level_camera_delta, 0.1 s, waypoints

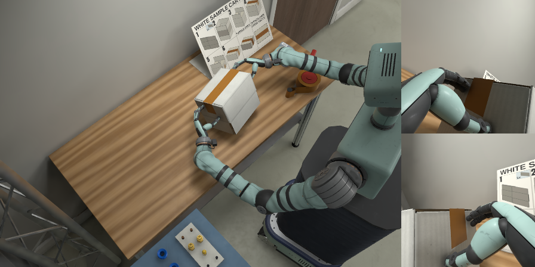R 131 1243 988, -60 41 -68, -79 -18 59, 67, tips 14 0 104, 18 80 105, 4 79 106. L -6 1247 801, 58 0 81, 80 17 -57, 67, tips 13 0 104, 18 -79 105, 4 -80 105. Base. Camera 1419, -3 87 49, 100 4 0

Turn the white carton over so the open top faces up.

R490498502486498487498t499501500i502494501m500500500 L495496512486501480499t500499500i500500500m500502500 B500500500
